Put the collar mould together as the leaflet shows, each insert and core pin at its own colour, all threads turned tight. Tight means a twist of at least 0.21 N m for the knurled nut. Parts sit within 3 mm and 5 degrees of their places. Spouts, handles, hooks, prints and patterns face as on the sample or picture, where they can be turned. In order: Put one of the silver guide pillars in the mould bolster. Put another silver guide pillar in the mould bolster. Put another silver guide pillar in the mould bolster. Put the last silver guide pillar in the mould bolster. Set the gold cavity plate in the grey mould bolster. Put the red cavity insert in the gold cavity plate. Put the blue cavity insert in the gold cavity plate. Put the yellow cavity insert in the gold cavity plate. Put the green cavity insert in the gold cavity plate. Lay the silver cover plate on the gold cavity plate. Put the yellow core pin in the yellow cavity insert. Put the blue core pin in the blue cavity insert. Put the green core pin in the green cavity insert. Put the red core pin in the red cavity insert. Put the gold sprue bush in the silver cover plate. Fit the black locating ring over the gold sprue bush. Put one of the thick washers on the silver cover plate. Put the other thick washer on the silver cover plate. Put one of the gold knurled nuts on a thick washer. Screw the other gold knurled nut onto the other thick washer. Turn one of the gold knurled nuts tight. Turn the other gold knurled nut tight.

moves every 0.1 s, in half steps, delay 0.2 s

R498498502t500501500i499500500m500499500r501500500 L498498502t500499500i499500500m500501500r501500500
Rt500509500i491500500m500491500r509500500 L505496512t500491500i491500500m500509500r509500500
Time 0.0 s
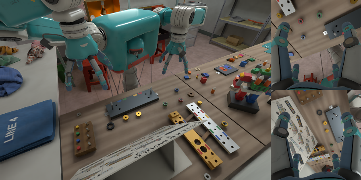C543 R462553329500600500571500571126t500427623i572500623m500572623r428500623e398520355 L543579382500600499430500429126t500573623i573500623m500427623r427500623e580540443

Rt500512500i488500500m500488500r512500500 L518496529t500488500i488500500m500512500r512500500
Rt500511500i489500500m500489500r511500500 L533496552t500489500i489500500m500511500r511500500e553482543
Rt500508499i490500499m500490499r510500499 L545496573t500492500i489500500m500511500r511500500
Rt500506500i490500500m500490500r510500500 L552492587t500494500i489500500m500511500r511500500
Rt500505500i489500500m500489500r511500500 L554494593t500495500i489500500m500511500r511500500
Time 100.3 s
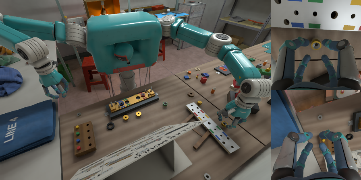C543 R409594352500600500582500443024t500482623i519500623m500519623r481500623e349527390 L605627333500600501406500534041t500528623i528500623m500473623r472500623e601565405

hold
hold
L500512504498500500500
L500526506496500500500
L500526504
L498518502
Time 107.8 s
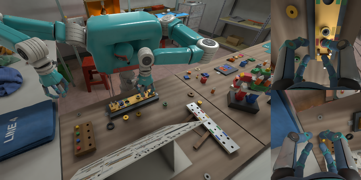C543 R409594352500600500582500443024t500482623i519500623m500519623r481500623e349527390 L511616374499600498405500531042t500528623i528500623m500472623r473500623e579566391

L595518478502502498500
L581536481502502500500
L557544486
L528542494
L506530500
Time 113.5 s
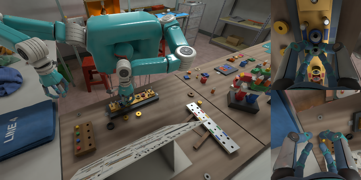C543 R409594352500600500582500443024t500482623i519500623m500519623r481500623e349527390 L483627369498600499406499533022t500517623i518500622m500482622r483500622e554572385

Lt500508500i508500500m500492500r491500500
Lt500516500i517500500m500483500r483500500
Lt500523501i524500501m500476501r476500501
Lt500526501i528500501m500471501r472500501
Lt500522500i523500500m500468499r476500500
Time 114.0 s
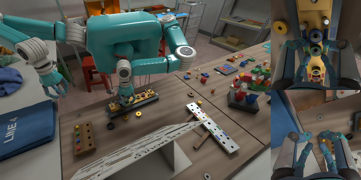C543 R409594352500600500582500443024t500482623i519500623m500519623r481500623e349527390 L483628370498600499406499533045t500530623i529500623m500472622r471500622e554572385

Lm500472497
Lm500487498
Lm500501500r497500500
Lt500501500i502500500
Lm500505501
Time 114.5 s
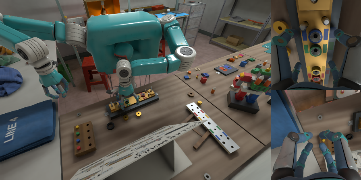C543 R409594352500600500582500443024t500482623i519500623m500519623r481500623e349527390 L483628370499600499406499533105t500556623i555500623m500437622r444500623e554572385

hold
L504486500
L510468497
L529458490
L561458480500502500500
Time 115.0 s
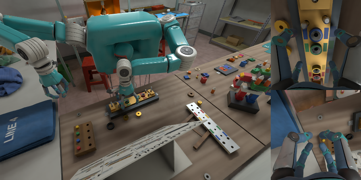C543 R409594352500600500582500443024t500482623i519500623m500519623r481500623e349527390 L483626369498600499406499533101t500557623i557500623m500442623r443500623e555571385

L588468470
L600480467
L602490465500502500500
L602494465
L602496465500502498500
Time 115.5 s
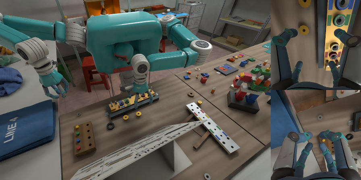C543 R409594352500600500582500443024t500482623i519500623m500519623r481500623e349527390 L501618363498600499406499534101t500557623i557500623m500443623r443500623e570566387

L602498465
L602498465
L602498465502502500500
L602498465
L602498465500502498500
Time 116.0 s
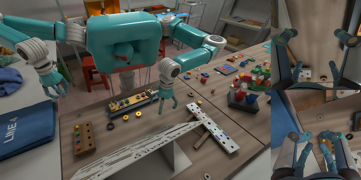C543 R409594352500600500582500443024t500482623i519500623m500519623r481500623e349527390 L533618352499600499407499536101t500557623i557500623m500443623r443500623e589564396

L602498465
L602498465500502500500
L602498465500502500500
L602502465
L600510465500502498500
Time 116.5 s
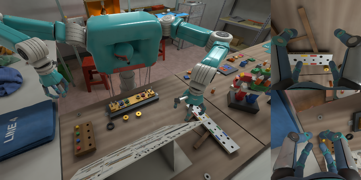C543 R409594352500600500582500443024t500482623i519500623m500519623r481500623e349527390 L562618343499600500407499537101t500557623i557500623m500443623r443500623e600562403

L592518468
L571526475
L537532488
L514526497
hold
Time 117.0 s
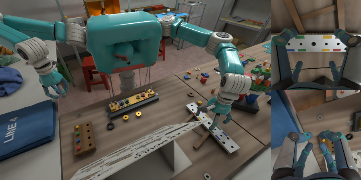C543 R409594352500600500582500443024t500482623i519500623m500519623r481500623e349527390 L585623334500600501408499538101t500557623i557500623m500443623r443500623e601563405

L498500502
L498498502
hold
L500504500
L498514500498500500500
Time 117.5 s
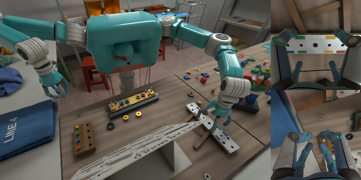C543 R409594352500600500582500443024t500482623i519500623m500519623r481500623e349527390 L586626334500600500408500538101t500557623i557500623m500443623r443500623e601565405

L498520502
L498522502498500500500
L500520500
L500516500
L498508500
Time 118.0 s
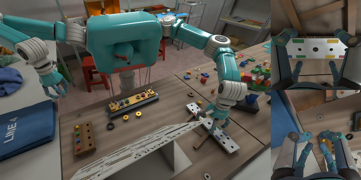C543 R409594352500600500582500443024t500482623i519500623m500519623r481500623e349527390 L586631334500600499408500538101t500557623i557500623m500443623r443500623e600568405

L498502502
hold
hold
hold
Lt500492500i491500500m500509500r508500500
Lt500489500i488500500m500513500r512500500
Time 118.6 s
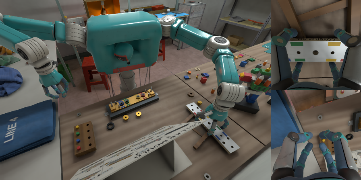C543 R409594352500600500582500443024t500482623i519500623m500519623r481500623e349527390 L586633334500600499408500538101t500557623i557500623m500443623r443500623e600569405

Lt500490500i488500500r511500500
Lt500494500i494500500m500506500r505500500
Lt500503500i494500500m500499500r498500500
Lt500490499i475500497m500526496r526500496
Lt500471492i453500483m500548481r549500481
Lt500458483i441500465m500559464r559500464
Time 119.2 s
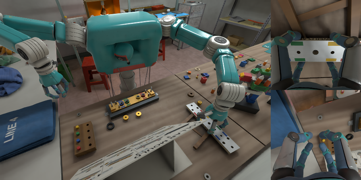C543 R409594352500600500582500443024t500482623i519500623m500519623r481500623e349527390 L586633334500600499408500538082t500547623i549500623m500452623r452500623e600569405

L500488502500502500500t500463487i446500472m500553471r552500472
L498470504500504500500t500470492i453500481m500546480r544500481
L489454517500510500500t500478496i462500488m500538487r536500488
L471450540500522500500t500485498i471500493m501529493r527500493
L458454561500530500500t500493500i481500497m501518497r516500497
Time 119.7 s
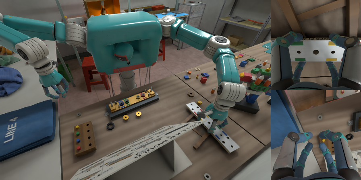C543 R409594352500600500582500443024t500482623i519500623m500519623r481500623e349527390 L586632334500600499408500540075t500545623i544500622m500457623r457500623e601568405

L452460569500534500500t500498500i488501499m501511499r509501499
L448468571500534500500i488501499m501511499r509501499
L444472568500534500500t500491499i480501497m501518497r517501497
L438474562502534500500t500482497i469501492m501530492r528501493
L431476555502536500500t500478496i463501489m501536489r534501490
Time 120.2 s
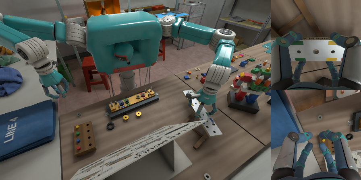C543 R409594352500600500582500443024t500482623i519500623m500519623r481500623e349527390 L575622350500600499422501563079t500547623i546500623m500455623r456500623e609562414

L427476547500534500500t500480497i466501490m502534490r532501491
L422478539500534502500t500484498i470501492m502529492r527501493
L418480531502534502500t500488499i475501495m502524495r522501496
L413480526502534500500t500491499i479502496m502520496r518502496
L413482522500534500500t500492500i481502497m502518497r516502498
